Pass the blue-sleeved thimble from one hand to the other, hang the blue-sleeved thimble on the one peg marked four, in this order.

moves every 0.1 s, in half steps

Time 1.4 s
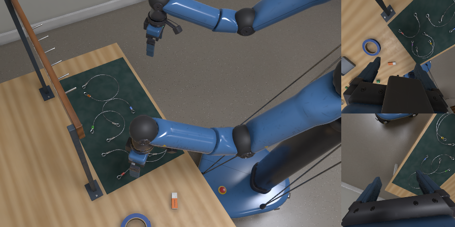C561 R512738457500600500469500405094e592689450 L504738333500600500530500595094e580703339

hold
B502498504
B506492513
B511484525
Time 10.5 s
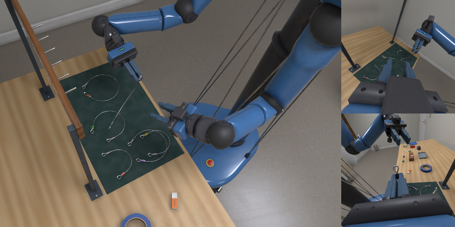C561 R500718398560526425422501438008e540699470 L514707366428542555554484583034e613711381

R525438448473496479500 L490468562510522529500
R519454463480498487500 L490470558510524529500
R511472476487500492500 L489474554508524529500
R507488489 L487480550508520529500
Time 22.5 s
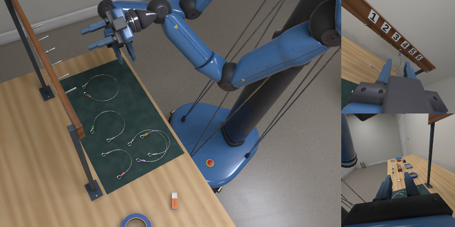C561 R489712415538509408408500462035e545703480 L459672398411520459455448573036e575701397

hold
hold
hold
hold
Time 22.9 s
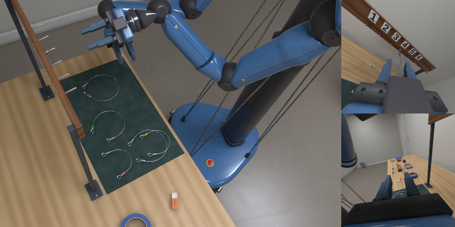C561 R489712415538509408408500462035e545703480 L459672398411520459455448573036e575701397

done
